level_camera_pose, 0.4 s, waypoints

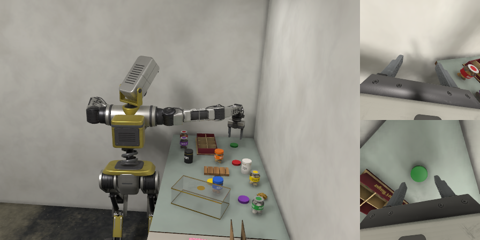R 408 862 1986, 0 100 0, 90 -1 -43, 72. L -221 800 2083, 43 34 84, 89 -1 -45, 84. Base. Camera 938, 1 35 94, 100 -2 0
R602715746500600500590499457072 L445700771543534584589499455084 B500500500

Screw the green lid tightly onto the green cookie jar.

R601731747500600500590499457072
